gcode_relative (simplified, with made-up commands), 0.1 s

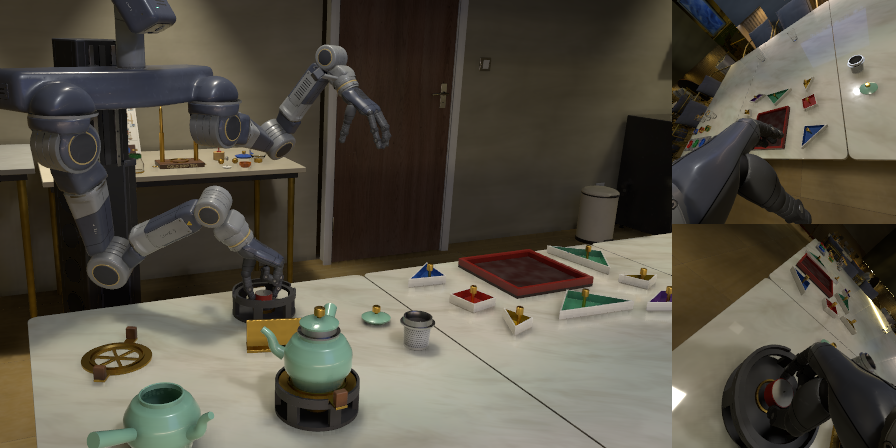R 361 66 46, 3 -2 -100, 53 85 0, 23, tips 15 19 124, 15 71 125, 6 45 63, -10 43 56, -22 42 51. L 334 489 334, 0 0 -100, -100 0 0, 96, tips 15 12 123, 21 -106 124, 4 -106 125, -13 -107 122, -28 -104 102. Base. Camera 1258 -1009 606, -53 80 -27, 83 56 3

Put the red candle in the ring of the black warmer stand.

T1 G91 G1 X6.3 Y-11.4 Z13.2 A-0.6 B0.5 C-3.7 S29.2
T1 M100 (thumb) 0.0 -2.2 0.0
T1 M100 (index) 0.0 2.8 0.0
T1 M100 (middle) 0.0 -0.5 2.5
T1 M100 (ring) 0.1 -0.1 1.7
T1 M100 (little) -0.2 -1.0 2.0
